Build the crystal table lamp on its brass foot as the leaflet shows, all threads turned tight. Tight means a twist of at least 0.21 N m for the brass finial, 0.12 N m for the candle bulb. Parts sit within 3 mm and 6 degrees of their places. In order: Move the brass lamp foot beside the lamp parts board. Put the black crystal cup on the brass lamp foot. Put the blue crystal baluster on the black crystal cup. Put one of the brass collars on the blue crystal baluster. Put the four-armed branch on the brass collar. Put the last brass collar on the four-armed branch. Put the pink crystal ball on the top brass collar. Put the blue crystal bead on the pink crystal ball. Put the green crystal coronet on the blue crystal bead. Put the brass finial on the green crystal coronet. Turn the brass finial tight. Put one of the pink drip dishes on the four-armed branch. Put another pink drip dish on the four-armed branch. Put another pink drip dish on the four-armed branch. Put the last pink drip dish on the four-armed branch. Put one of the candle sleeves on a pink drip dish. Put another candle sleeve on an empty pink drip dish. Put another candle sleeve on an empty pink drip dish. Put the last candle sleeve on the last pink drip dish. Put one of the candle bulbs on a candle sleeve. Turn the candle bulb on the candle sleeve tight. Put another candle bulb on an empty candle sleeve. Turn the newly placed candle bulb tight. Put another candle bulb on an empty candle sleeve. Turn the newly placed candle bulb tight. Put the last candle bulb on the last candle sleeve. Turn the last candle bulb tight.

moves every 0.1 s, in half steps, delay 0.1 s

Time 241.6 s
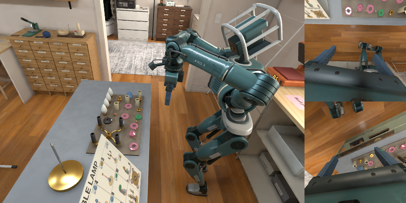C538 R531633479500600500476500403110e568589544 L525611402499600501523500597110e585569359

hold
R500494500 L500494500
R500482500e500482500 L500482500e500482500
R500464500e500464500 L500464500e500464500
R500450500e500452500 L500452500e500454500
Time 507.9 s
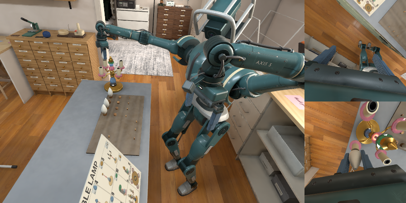C538 R420637548500600500552500415032e492600557 L542593352499600500460499592110e617551353

R500500500500500500509
hold
hold
R500500500500492500500
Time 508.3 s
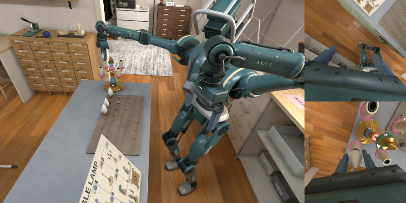C538 R420637548500600500552500415041e492600557 L542593352499600500460499592110e617551353

R500500500500458500500
R500500500500418500500
R500500500500398500500
R500500500500394500500
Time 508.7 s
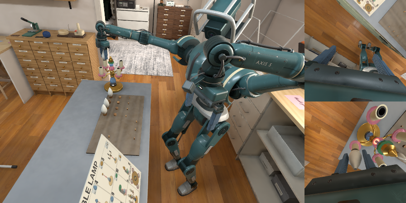C538 R420637548500600500581500441041e492599557 L542593352499600500460499592110e617551353

R500500500498394501500
R500500500498392501500
R500500500501394502500
R500500500501394502500
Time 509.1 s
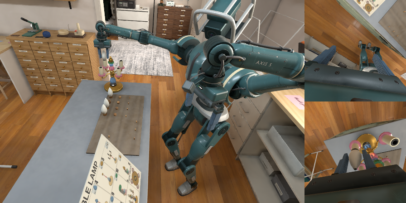C538 R420637548500600500599500515041e493599557 L542593352499600500460499592110e617551353

R500500500501392502500
R500500500500392500500
R500500500500394500500
R500500500500394500500
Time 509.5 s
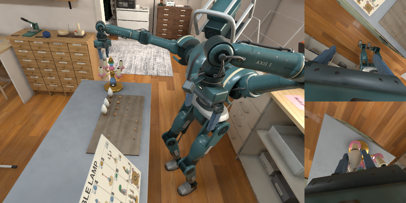C538 R420637548500600500560500580041e492599557 L542593352499600500460499592110e617551353

R500500500500394503500
R500500500498392501500
R500500500500392500500
R499500498501392502500
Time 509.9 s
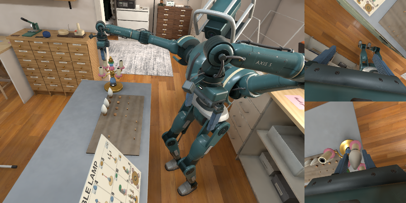C538 R420637548500600500487500599041e493598557 L542593352499600500460499592110e617551353

R500500500501394502500
R501500502500392500500
R500500500500394500500
R499500498500392500500
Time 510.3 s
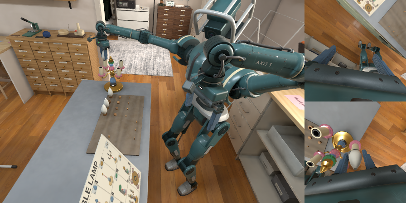C538 R420637548500600500421500561041e493598557 L542593352499600500460499592110e617551353

R500500500500394500500
R500500500498392501500
R498500501498394501500
R498500501501400502500
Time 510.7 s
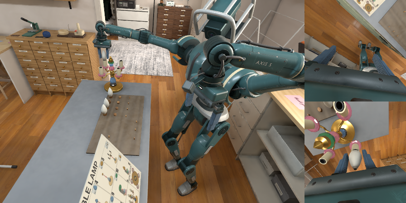C538 R420637548500600500401500488041e493598557 L542593352499600500460499592110e617551353

R500500500501436502500
R500500500500476500500
hold
R500500500500500500460
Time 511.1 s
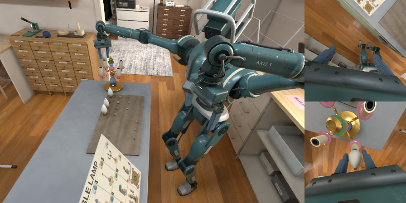C538 R420637548500600500412500452041e493598557 L542593352499600500460499592110e617551353

hold
hold
hold
R500500500500508500500
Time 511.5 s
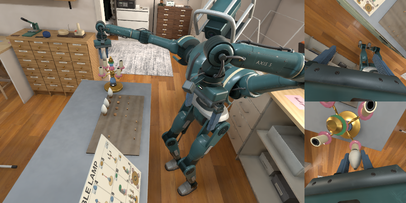C538 R420637548500600500412500452033e493598557 L542593352499600500460499592110e617551353

R500500500500544500500
R500500500500582500500
R500500500499602498500e500492500
R500500500499606498500
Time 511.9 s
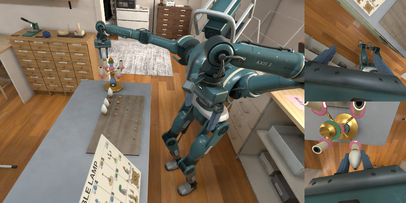C538 R420637548500600500401500490033e493597558 L542593352499600500460499592110e617551353

R500500500499608498500
R500500500500608497500
R500500500499608498500
R500500500499608498500
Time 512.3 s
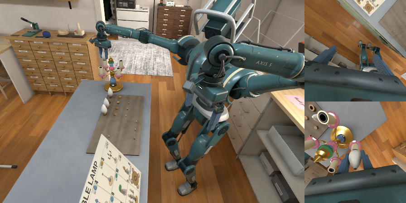C538 R420637548500600500422499562033e493598558 L542593352499600500460499592110e617551353

R500500500499608498500
R500500500499606498500
R500500500499606498500
R500500500497608500500
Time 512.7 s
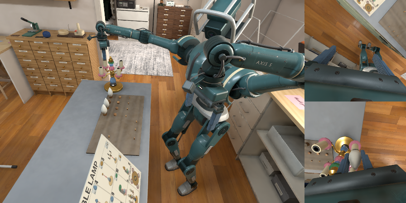C538 R420638548500600501488499599033e493598558 L542593352499600500460499592110e617551353

R500500500497608500500
R499500498497608500500
R499500498497606500500
R500500500497606500500
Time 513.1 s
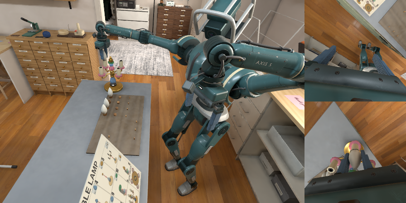C538 R420638548500600501561499579033e493598557 L542593352499600500460499592110e617551353

R500500500497606500500
R500500500498608501500
R500500500498608501500
R500500500498608501500
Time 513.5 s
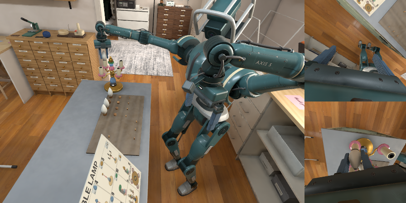C538 R420638548501600500599499513033e492599557 L542593352499600500460499592110e617551353

R500500500500606500500
R500500500500606500500
R500500500500608500500
R500500500500600500500
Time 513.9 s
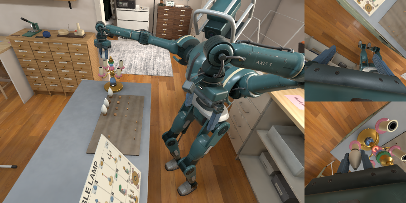C538 R420638548500600500580500440033e492600557 L542593352499600500460499592110e617551353

R500500500500564500500
hold
R500500500500504500500
hold
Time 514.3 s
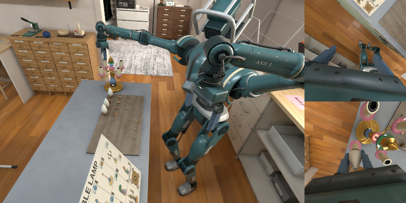C538 R420638548500600500552500415033e492600557 L542593352499600500460499592110e617551353

R500500500500500500510
R500500500500500500509
hold
hold
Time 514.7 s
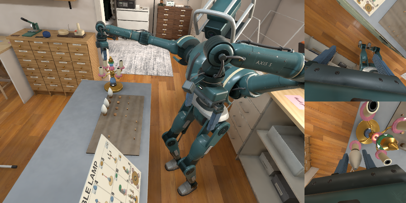C538 R420638548500600500552500414042e492600557 L542593352499600500460499592110e617551353

R500500500500492500500
R500500500500456500500
R500500500500418500500
R500500500500398500500
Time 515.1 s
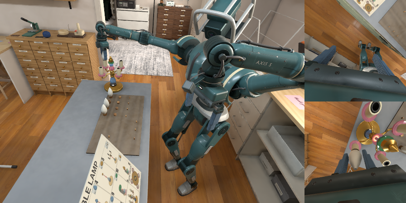C538 R420638548500600500575500433042e492600557 L542593352499600500460499592110e617551353

R500500500501392502500
R500500500500392503500
R500500500500392500500
R500500500500392500500
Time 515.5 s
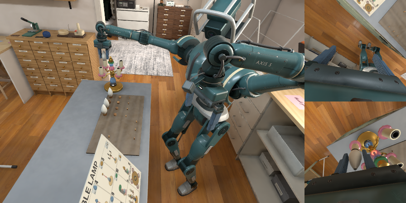C538 R420638548500600500600500496042e493600557 L542593352499600500460499592110e617551353

R500500500500394500500
R500500500501394502500
R500500500501394502500
R500500500500392500500
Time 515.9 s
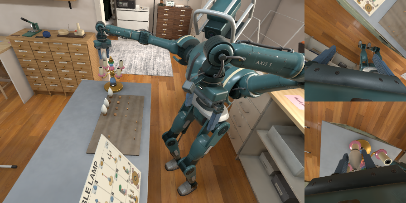C538 R420638548500600500574500567042e493599557 L542593352499600500460499592110e617551353

R500500500500392500500
R500500500498394501500
R500500500498394501500
R498500501500394500500
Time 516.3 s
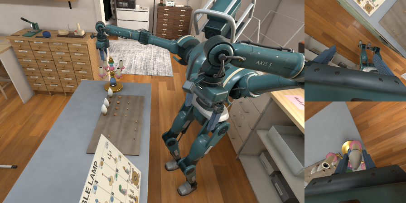C538 R420638548500600500506500600042e493599557 L542593352499600500460499592110e617551353

R500500500501392502500
R500500500501392502500
R500500500500392500500
R500498500500392500500
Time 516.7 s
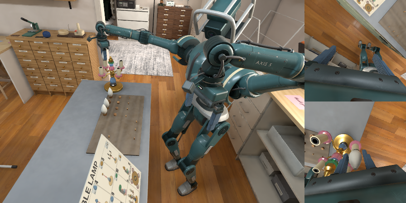C538 R420638548500600500434500575042e493599557 L542593352499600500460499592110e617551353

R500498500498392501500
R500500500498394501500
R500500500500394500500
R500500500501392502500
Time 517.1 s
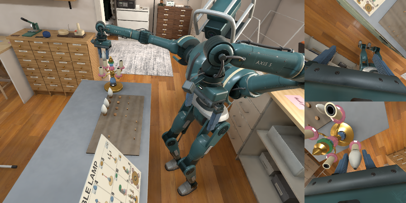C538 R420638548500600500400500507042e493598557 L542593352499600500460499592110e617551353

R500500500501392502500
R500502500500394500500e503494500
R500500500500400500500
R500498500500436500500
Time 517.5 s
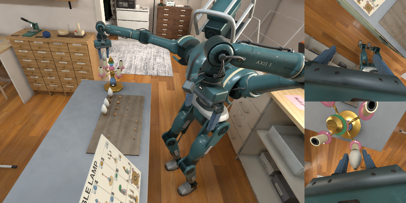C538 R420638548500600500424500435042e493597558 L542593352499600500460499592110e616552353

R500500500
R500500500500496500500
R500500500500500500496
R500500500
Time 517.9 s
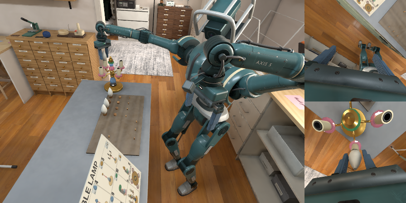C538 R420638548500600500438500422042e493597558 L542593352499600500460499592110e616552353

hold
hold
R500500500500500500496
R500500500500500500496
R500500500500500500496
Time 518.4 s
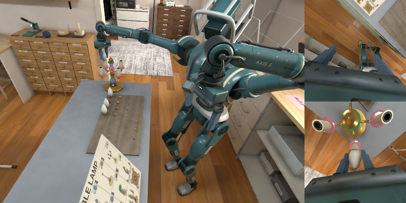C538 R420638548500600500438500422035e493597558 L542593352499600500460499592110e616552353

R500500500500500500496
hold
R500500500500500500496
R500500500500508500500
R500500500500544500500
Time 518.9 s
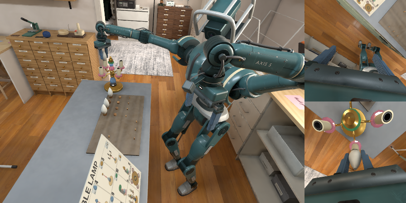C538 R420638548500600500436500423034e493597558 L542593352499600500460499592110e616552353

R500500500500582500500
R500500500500602500500
R500500500499606498500
R500500500499608498500
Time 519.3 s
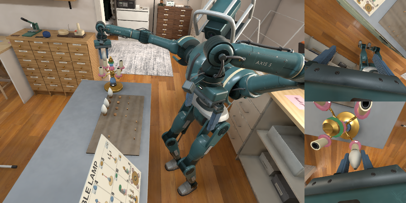C538 R420638548500600500402500479034e493598558 L542593352499600500460499592110e617552353

R500500500500608500500
R500500500500606497500
R500500500499606498500
R500500500500608500500
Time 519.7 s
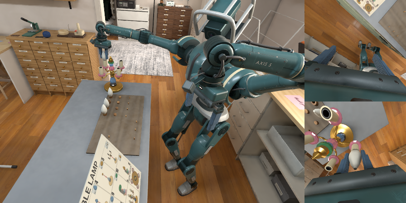C538 R420638548500600500415500553034e493598558 L542593352499600500460499592110e616552353

R500500500499608498500
R500500500499608498500
R500500500499608498500
R500500500499608498500
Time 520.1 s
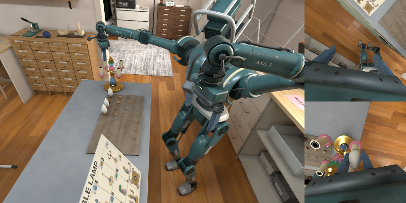C538 R420638548500600500478500597034e493599558 L542593352499600500460499592110e617552353

R500500500499606498500
R500500500499608498500
R500500500500608500500e501498502
R500500500500608500500
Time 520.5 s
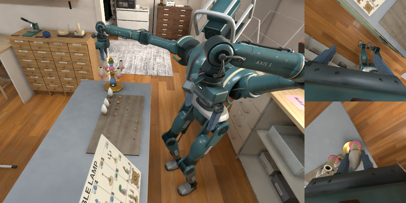C538 R420638548500600500552500585034e493599557 L542593352499600500460499592110e616551353

R500500500500608500500
R500500500499606498500
R500500500499608498500
R500500500500608500500
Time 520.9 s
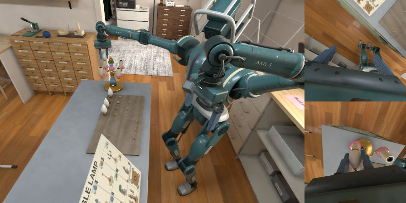C538 R420638548500600500597500524034e493599557 L542593352499600500460499592110e617551353

R500500500500606500500
R500500500499606498500
R500500500499602498500
R500500500500566500500
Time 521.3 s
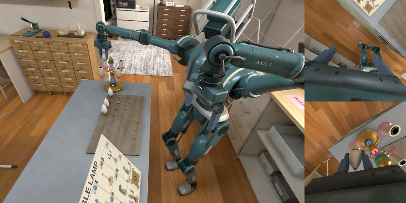C538 R420638548500600500587500451034e493600557 L542593352499600500460499592110e617551353

hold
hold
hold
R500500500499502498511
hold
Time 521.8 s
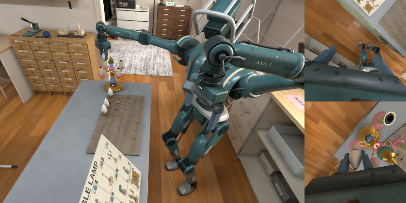C538 R420638548500600500582500442034e493600557 L542593352499600500460499592110e617551353

hold
hold
R500496500
R500488500
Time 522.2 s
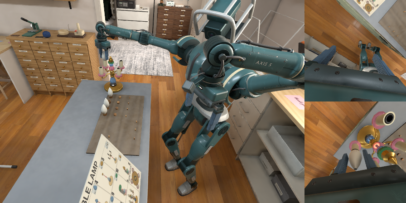C538 R420638548500600499581500442045e492600557 L542593352499600500460499592110e617551353

R500474500
R501458502
R507442499501494502500
R516432497501484502500
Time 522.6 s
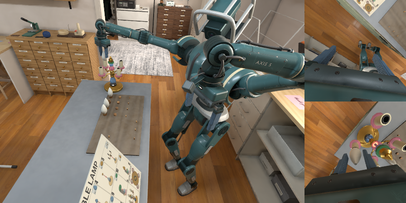C538 R420632548500600499581500442045e492597556 L542593352499600500460499592110e617551353

R525438492502474499500
R529460489502466499500
R530482480500462500500
R532496473500462500500
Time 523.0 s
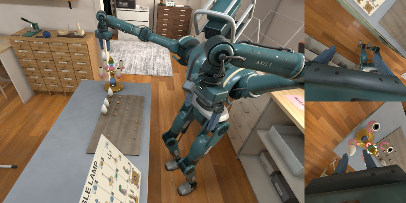C538 R425621546500600500591501459045e494594559 L542593352499600500460499592110e617551353

R532502466500462500500e512504521
R529508460500464500500e513504518
R526514460499470498500
R523516462499476498500
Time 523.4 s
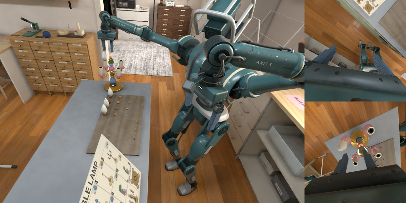C538 R432622538499600500599501485045e497596563 L542593352499600500460499592110e617551353

R517514470499482498500
R510510481500488500500
R504504489500494500500
hold
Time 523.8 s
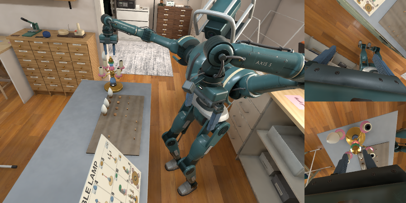C538 R435624533500600500600500497045e497597564 L542593352499600500460499592110e617551353

hold
hold
R500506500
R500514500
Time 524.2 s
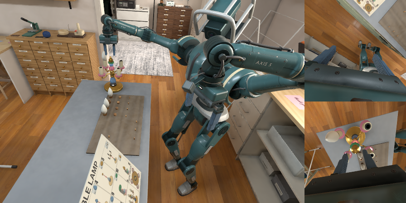C538 R435624532500600500600500497045e497597564 L542593352499600500460499592110e617551353

R500526500
R500534500
R500538500
R500538500
